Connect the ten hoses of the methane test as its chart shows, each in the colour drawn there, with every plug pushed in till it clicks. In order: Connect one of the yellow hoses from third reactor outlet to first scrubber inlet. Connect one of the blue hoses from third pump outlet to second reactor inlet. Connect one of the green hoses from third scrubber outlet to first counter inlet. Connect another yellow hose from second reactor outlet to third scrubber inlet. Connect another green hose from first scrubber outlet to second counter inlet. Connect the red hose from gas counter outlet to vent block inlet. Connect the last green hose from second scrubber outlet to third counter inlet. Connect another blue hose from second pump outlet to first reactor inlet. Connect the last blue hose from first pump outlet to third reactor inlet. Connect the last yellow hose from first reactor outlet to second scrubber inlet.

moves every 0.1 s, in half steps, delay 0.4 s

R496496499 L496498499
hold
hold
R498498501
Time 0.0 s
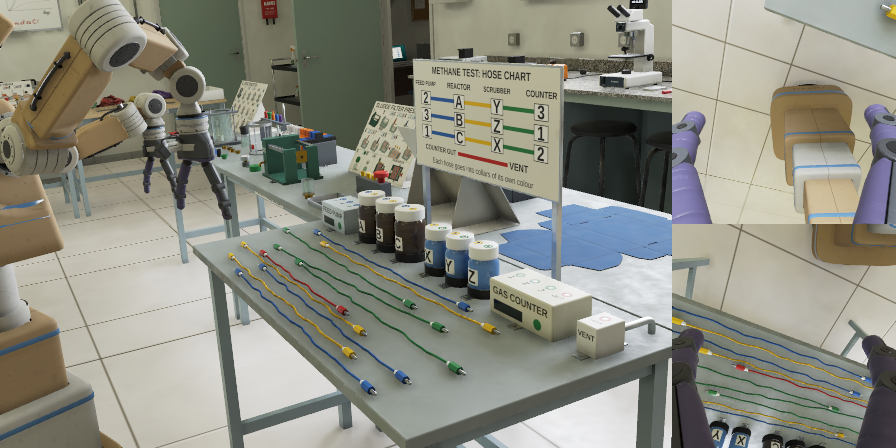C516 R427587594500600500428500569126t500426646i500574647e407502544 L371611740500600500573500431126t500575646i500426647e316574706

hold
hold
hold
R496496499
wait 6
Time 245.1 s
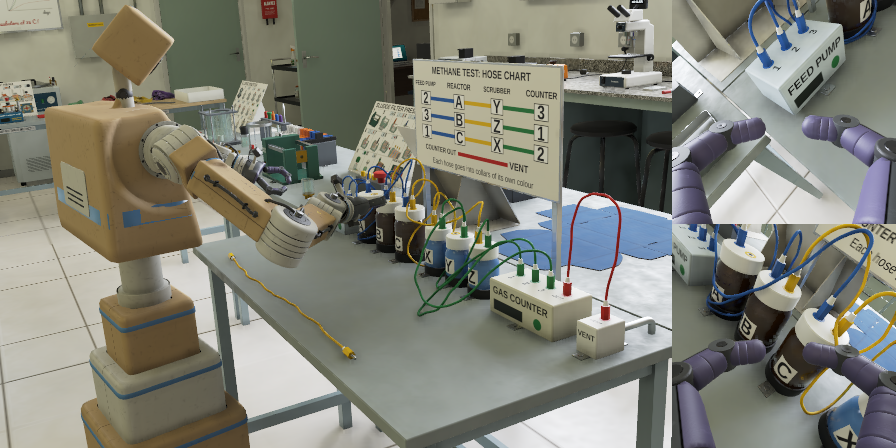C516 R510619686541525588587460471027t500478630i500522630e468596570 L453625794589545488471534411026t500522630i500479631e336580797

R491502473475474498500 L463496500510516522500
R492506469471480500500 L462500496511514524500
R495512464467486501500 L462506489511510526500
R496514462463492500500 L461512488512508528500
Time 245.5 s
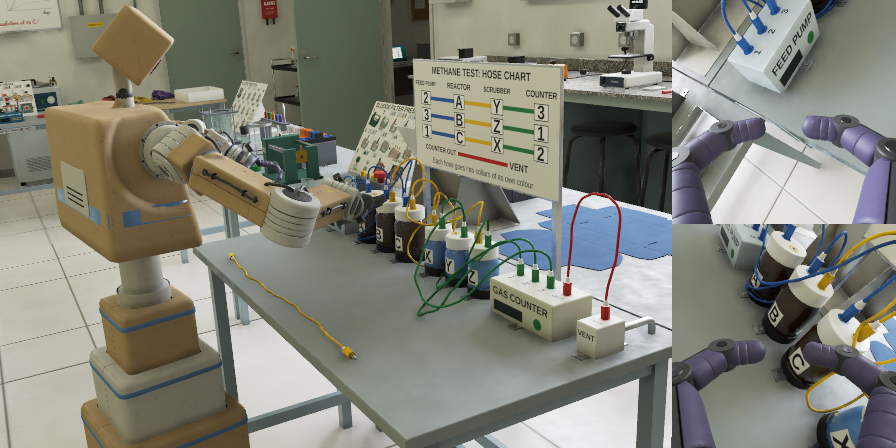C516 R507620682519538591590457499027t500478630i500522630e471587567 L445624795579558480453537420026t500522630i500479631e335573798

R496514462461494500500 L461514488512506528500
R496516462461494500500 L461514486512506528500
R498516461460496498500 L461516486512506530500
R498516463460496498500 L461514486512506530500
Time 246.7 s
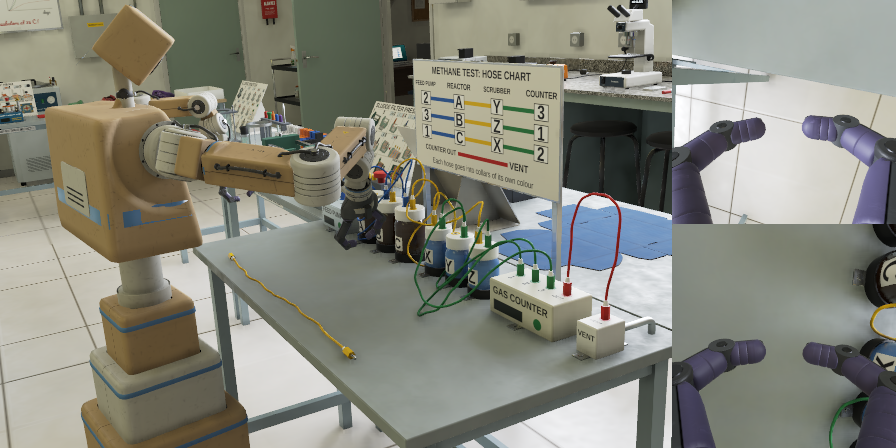C516 R504632657500592539585480548027t500478630i500522630e483572582 L419633789529595489423517439026t500522630i500479631e345560798

R496508478477498498500e507474540 L477508492506502515500e530484490
R496504485485498500500e505486526 L484504494505502509500e521490492
Re502494516 L491500496502502506500e517494493
hold
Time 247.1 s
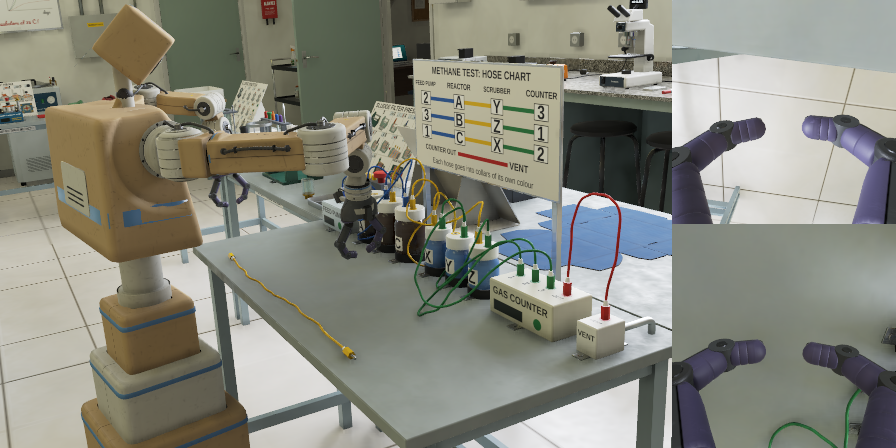C516 R503637649500599512583494555027t500478630i500522630e487561591 L410637787509600497418505443026t500522630i500479631e353554796

hold
hold
hold
L499498498
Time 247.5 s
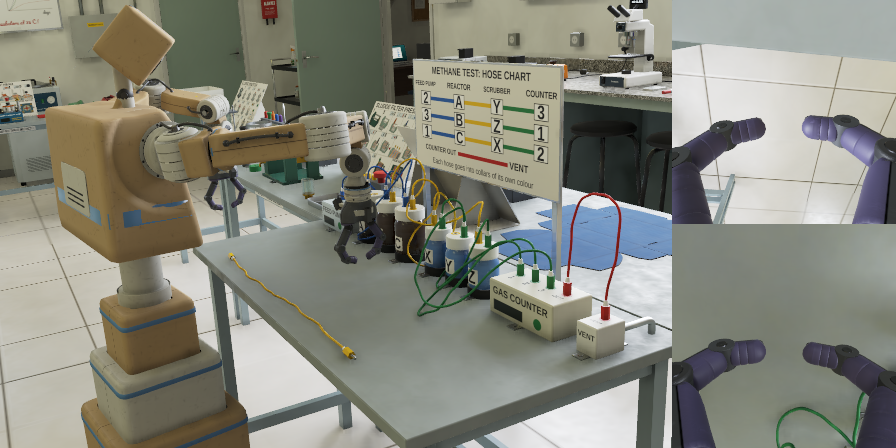C516 R503638645500600500583500556027t500478630i500522630e488557596 L406638786500600500417500445026t500522630i500479631e357551794

R498498501 L499500498
hold
hold
R498498499
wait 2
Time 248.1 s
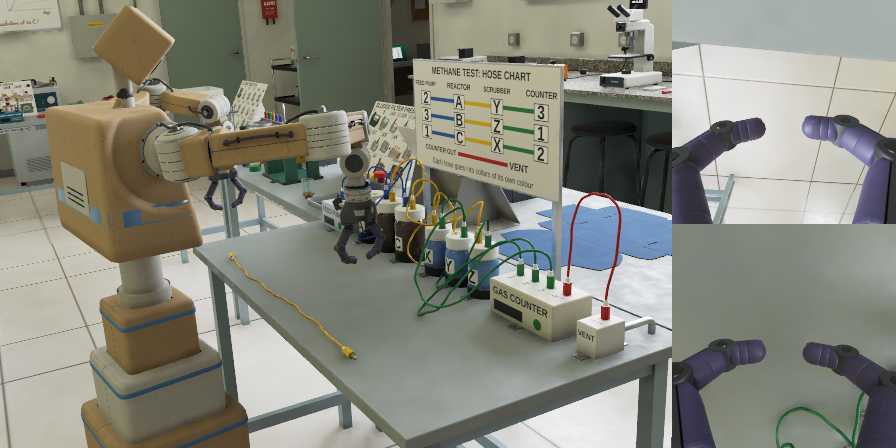C516 R503638645500600500582500557027t500478630i500522630e488557596 L407639786500600500417500445026t500522630i500479631e357551794

B497496498
B490487494
B483477490
B477469486
B472463483
B468458481
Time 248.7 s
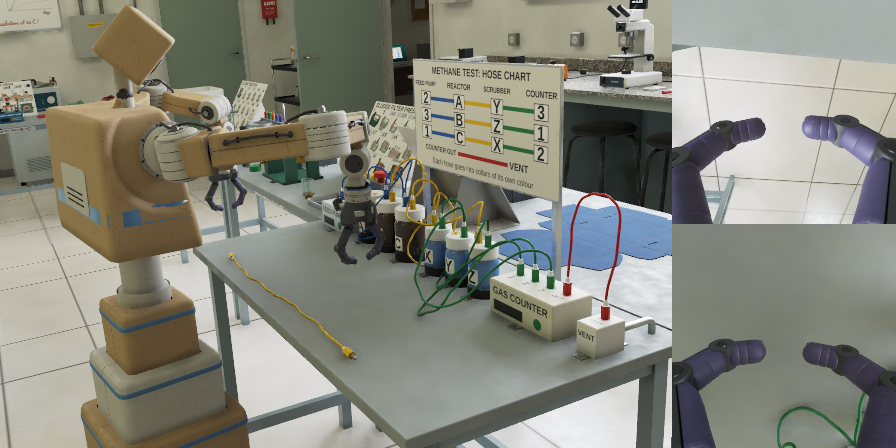C516 R503639643500600500583500556027t500478630i500522630e487557595 L407639784500600499416500445026t500522630i500479631e358551793

B465454480
B465454479
B467457480
L499500502 B469460482
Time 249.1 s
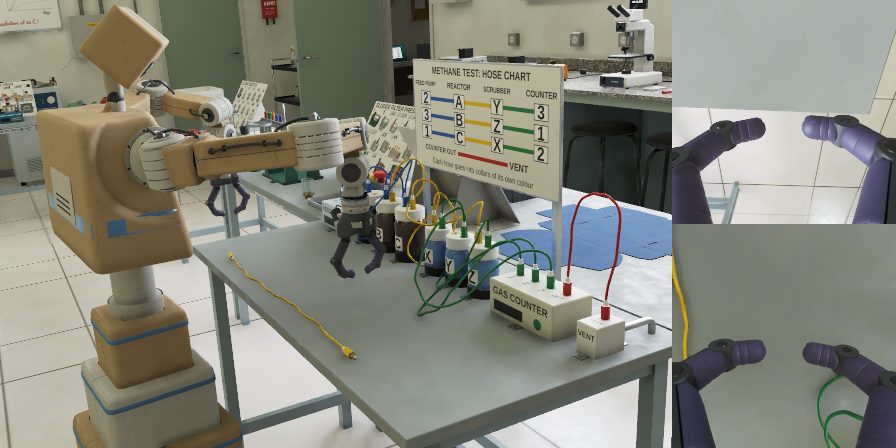C516 R501639619500600500585500552027t500478630i500522630e484557574 L412639764500600500414500449026t500522630i500479631e362551778

B473465484
B479471487
B486480491
B492490495
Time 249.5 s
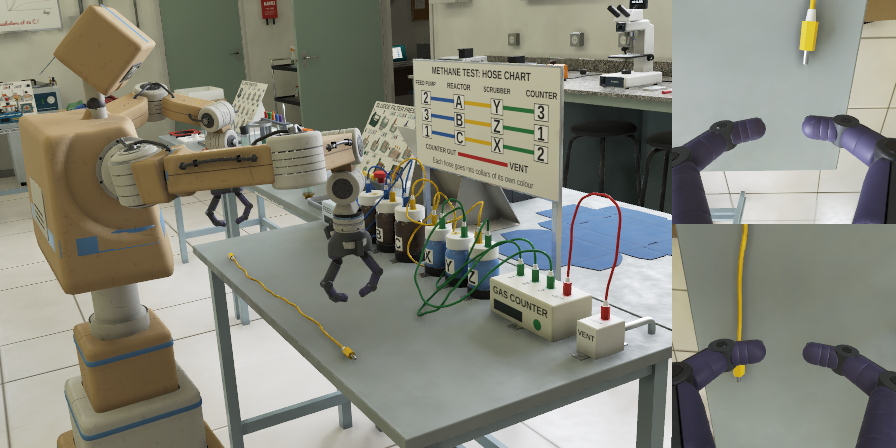C516 R496639586500600501588500547027t500478630i500522630e477557543 L416638736500600500411500454026t500522630i500479631e367551754

hold
hold
hold
hold
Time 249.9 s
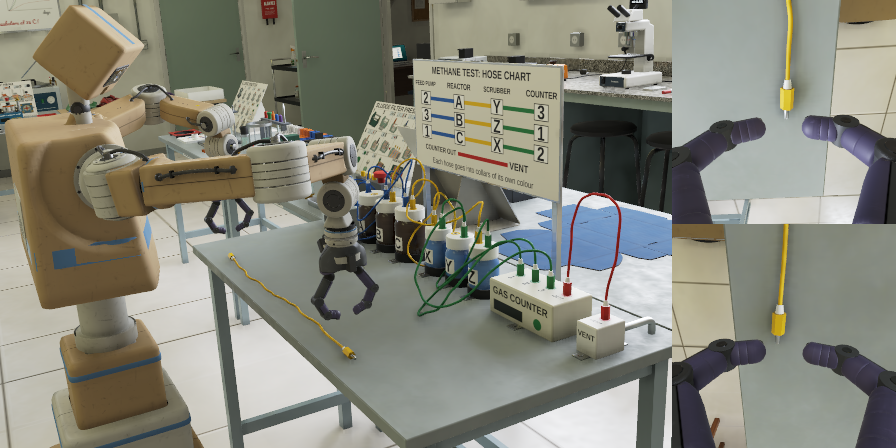C516 R493639568500600501590500544027t500478630i500522630e471557524 L418638721500600500409500458026t500522630i500479631e370551738

hold
hold
hold
R498508501 L496508501500502500500
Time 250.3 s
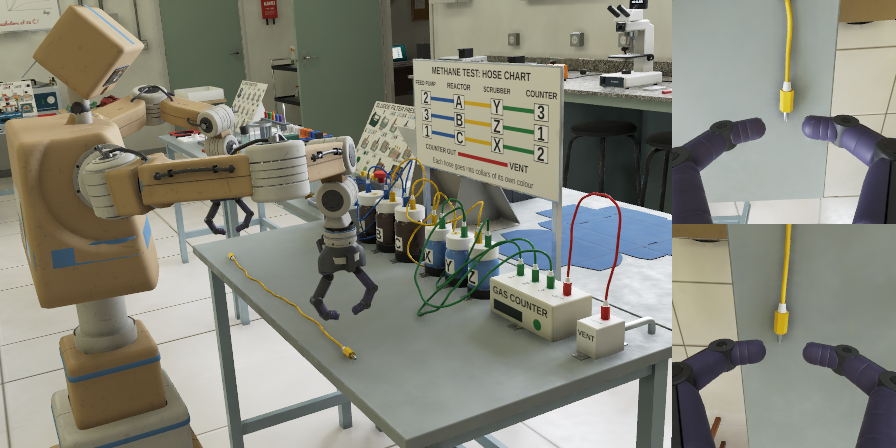C516 R493639568500600500590500544027t500478630i500522630e470557522 L418639721500600500409500458026t500522630i500479631e370551737

R496520499500502500500e502504508 L496520499500504500500e506504498
R496536499500504500500e502502514 L494538500500506500500
R496548501500504500500e507504512 L492552502500508500500
R496550501499504498500e507516512 L492554502499508498500
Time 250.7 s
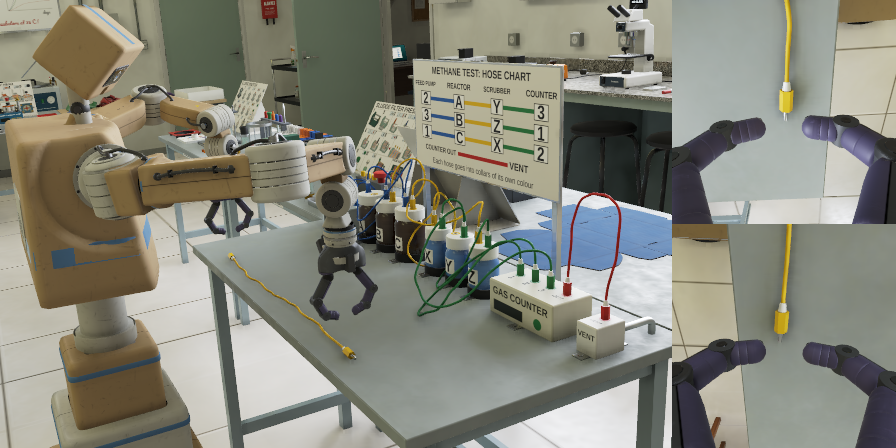C516 R493639568500600501590500544027t500478630i500522630e470557522 L418639721500600500409500458026t500522630i500479631e370551737

R496546499e505520511 L494546502499506498500
R498534499 L494534502
R498524499 L498524499
R498516499 L498516499
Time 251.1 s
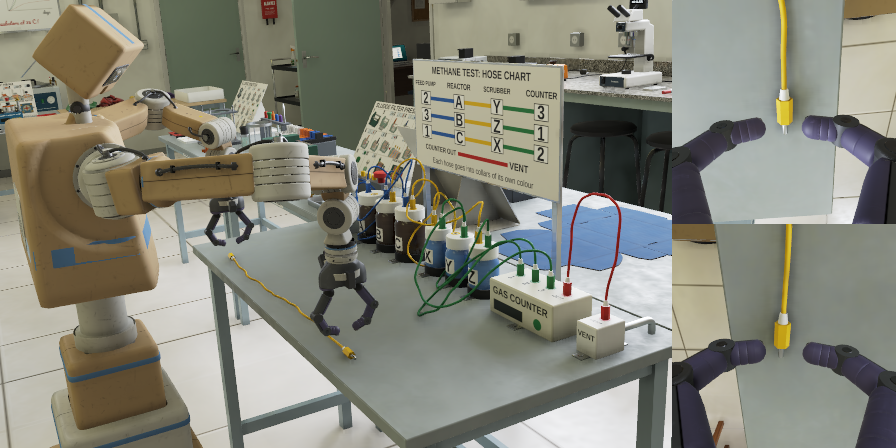C516 R492648568500600500591500542027t500478630i500522630e471558524 L417649722499600500407499462026t500522630i500479631e372554737

R498510501 L498510499
hold
R498498499
hold
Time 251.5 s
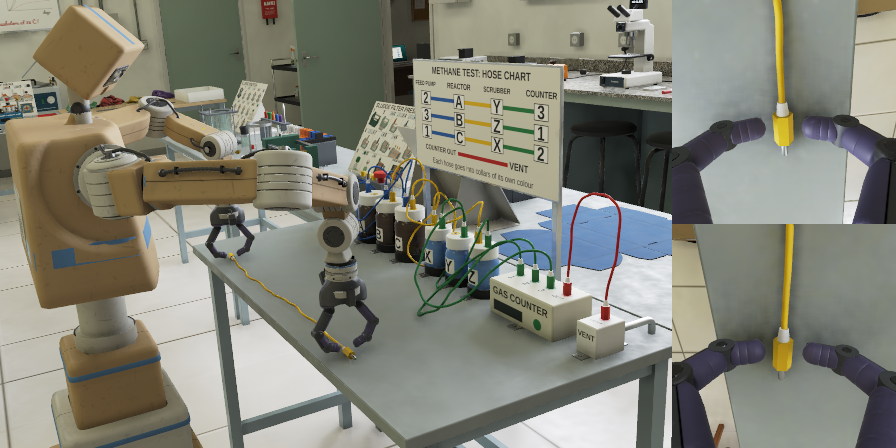C516 R492656568500600500591500541027t500478630i500522630e472561525 L417656722500600500407500464026t500522630i500479631e372559737

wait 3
L499498498
R499496496
hold
R498498499
hold
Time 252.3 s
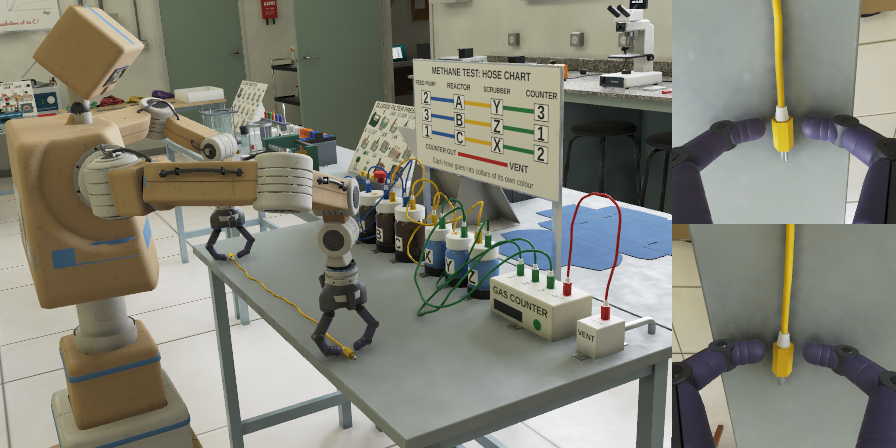C516 R492657568500600500591500541027t500478630i500522630e472562525 L417657722500600500407500464026t500522630i500479631e372560737

hold
Rt500504500i500496500 Lt500495500i500505500
hold
Rt500504500i500496500 Li500505500
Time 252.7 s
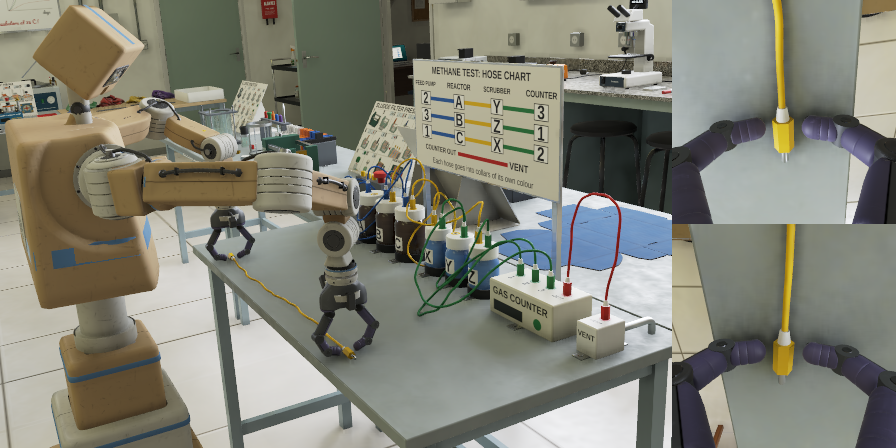C516 R492657568500600500591500541027t500478630i500522630e472562525 L417657722500600500407500464026t500522630i500479631e372560737

Rt500503500i500496500 Lt500497500i500506500
Ri500496500 Li500505500
Rt500503500i500496500 Lt500497500i500506500
Rt500503500i500496500 Lt500497500i500506500
Rt500503500i500496500 Lt500498498i500506497
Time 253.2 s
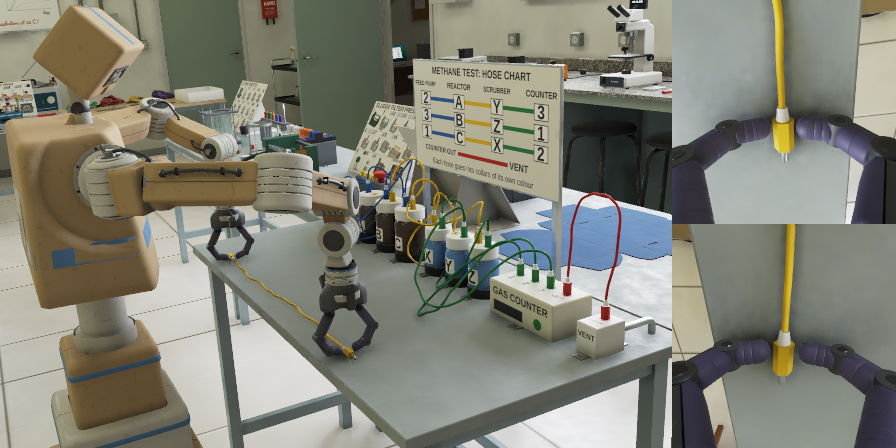C516 R492657568500600500591500541019t500482630i500518630e472562525 L417657722500600500407500464018t500517630i500483631e372560737

Rt500503500i500496500
Rt500499500i500500501 L498498499t500496498i500507496
Rt500502498i500496497 Lt500496498i500506497
hold
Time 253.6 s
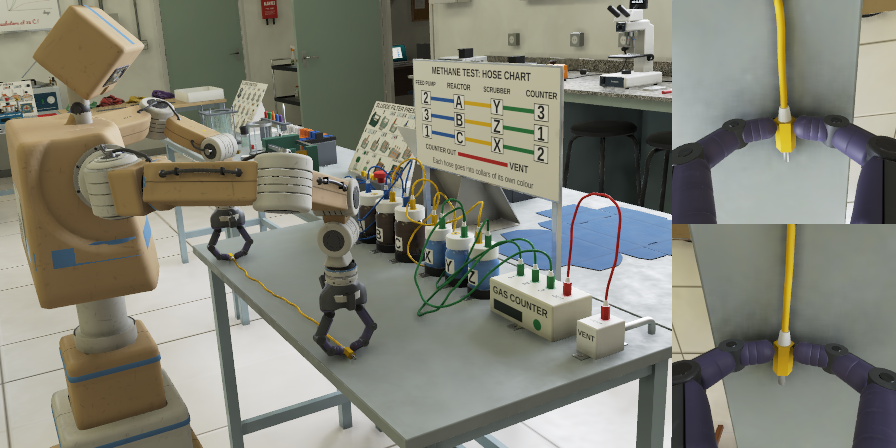C516 R492657568500600500591500541012t500485630i500514630e472562525 L417657722500600500407500464011t500515631i500487632e372560737

Rt500503498i500495497
Rt500504499i500494498
Rt500504498i500493497
Rt500505498
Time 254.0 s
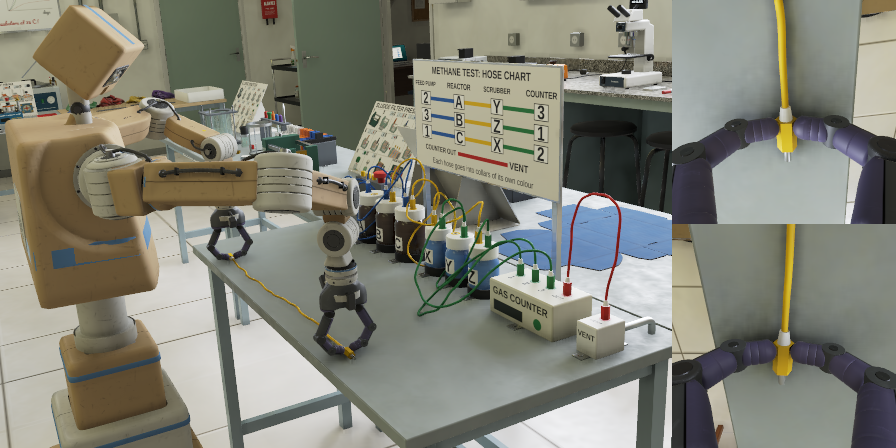C516 R492657568500600500591500541010t500486630i500512631e472562525 L417657722500600500407500464010t500515630i500489631e372560737

Rt500505497i500491496
hold
R498492501t500506497i500490495 L498494499
R496486501502502499500t500507496i500489494 L499488496499500498500
R495476505508502500500t500508496i500488493 L502476493496498493500
R493466514514502498500 L503464489493498489500
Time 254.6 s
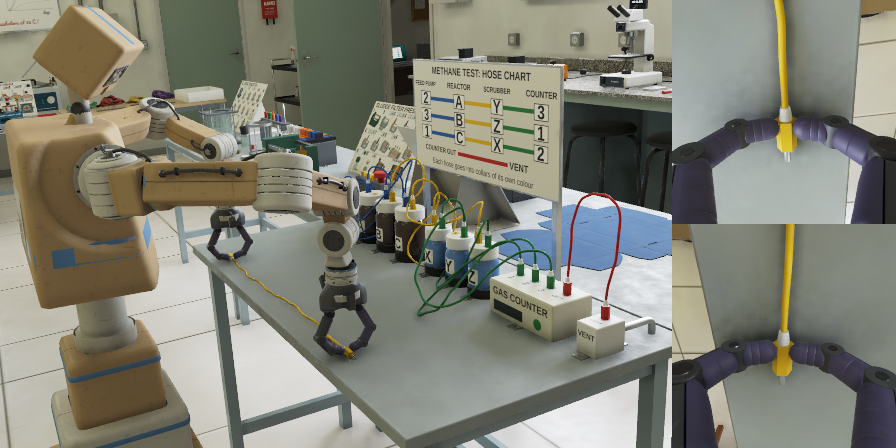C516 R492657568500600500591500541009t500487630i500512630e472562525 L417657722500600500407500464010t500515630i500489631e372560737

R494458522520502497500t500509495i500486492 L507458486490496484500t500495498i500506497
R493456529526502497500 L514454484486494477500i500507497
R493456535532504496500t500510494i500485491 L519456485483494474500t500494497i500508496
R494460539536504495500 L521460486480494470500t500494497i500510495
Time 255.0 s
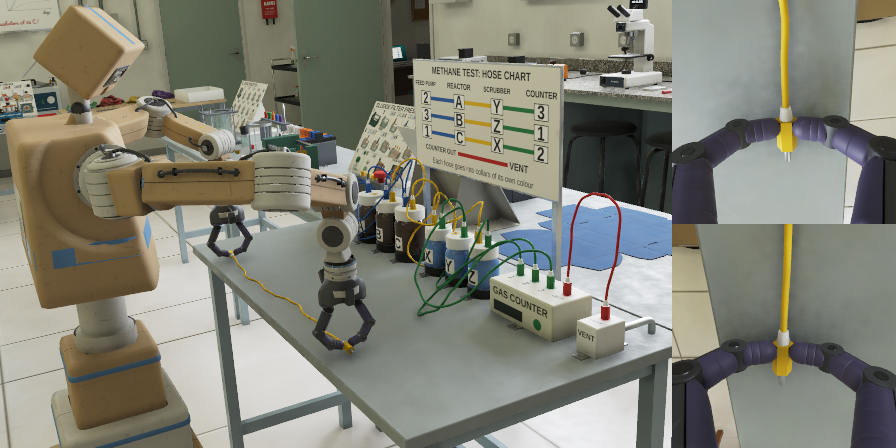C516 R492653569501600504592498540008t500487630i500512631e471561523 L417654721504600498407503463009t500514630i500489630e371559738

R494464539538504494500t500511493i500483489 L523464486479492468500
R494464541538504496500 L523464486479492468500t500493496i500511494
R496464540538504496500 L523464486479494468500t500492495i500512493
R496466540538504494500t500512492i500481488 L524466487479492466500
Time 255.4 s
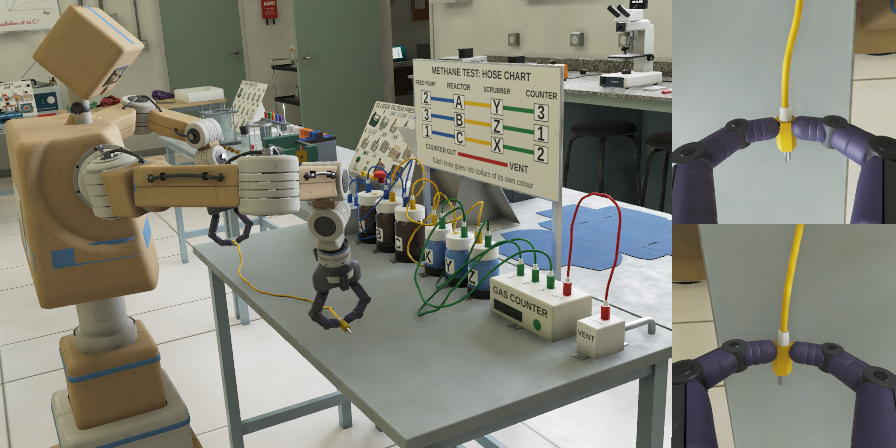C516 R491644577504597524592487536008t500487630i500512631e467560514 L422645717521597487410514459008t500514630i500489631e360558742

R494466541538504494500 L523466486479492466500t500491495i500514492
R494464541540504493500t500513492i500480487 L523466486479492466500
R496466540540504493500 L523466484479494468500t500490494i500515491
R494466541538502494500t500514491i500479486 L523466486479494468500
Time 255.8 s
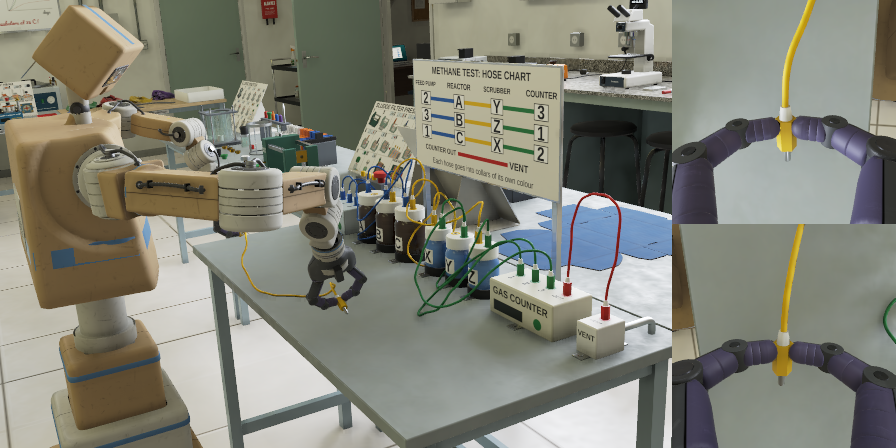C516 R490637586509586550593474527008t500487630i500512631e462563504 L428637714544586475418528451008t500514630i500489631e347561744

R494468541538504494500t500514490i500478485 L523466486479492468500t500489493i500517489
R496468540538506496500 L523466486479490466500
R497470536536508495500t500515489i500477483 L522470488482488470500t500488493i500518489
R499474533532514496500e501516502 L518474491483482474500i500519488
